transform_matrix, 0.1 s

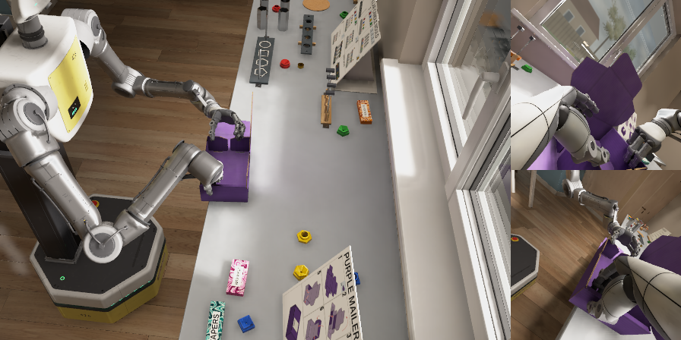R 552 -117 840, 4 -3 -100, -7 100 -3, 13, tips 16 37 133, 25 67 135, 7 67 136, -11 47 60. L 564 97 878, 5 -99 -9, -97 -3 -24, 70, tips 12 -9 135, 25 -95 135, 6 -96 135, -11 -97 131. Base. Camera 784 -1111 2056, -6 67 -74, 99 11 2
right matrix: -0.997 -0.066 0.036 0.552 -0.067 0.997 -0.031 -0.117 -0.034 -0.033 -0.999 0.840; gripper: 0.013; thumb: 0.016 0.037 0.133; index: 0.025 0.067 0.135; middle: 0.007 0.067 0.136; ring: -0.011 0.047 0.060
left matrix: -0.236 -0.970 0.055 0.564 -0.101 -0.032 -0.994 0.097 0.967 -0.240 -0.090 0.878; gripper: 0.070; thumb: 0.012 -0.009 0.135; index: 0.025 -0.095 0.135; middle: 0.006 -0.096 0.135; ring: -0.011 -0.097 0.131
base: 0.000 0.000 0.000

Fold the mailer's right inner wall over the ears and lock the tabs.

right matrix: -0.998 -0.065 0.003 0.553 -0.065 0.996 0.059 -0.119 -0.007 0.059 -0.998 0.842; gripper: 0.000; thumb: 0.017 0.061 0.124; index: 0.024 0.057 0.132; middle: 0.006 0.053 0.130
left matrix: -0.243 -0.968 0.055 0.565 -0.099 -0.032 -0.995 0.097 0.965 -0.247 -0.088 0.875; gripper: 0.074; thumb: 0.011 -0.005 0.134; middle: 0.006 -0.097 0.135; ring: -0.011 -0.097 0.132
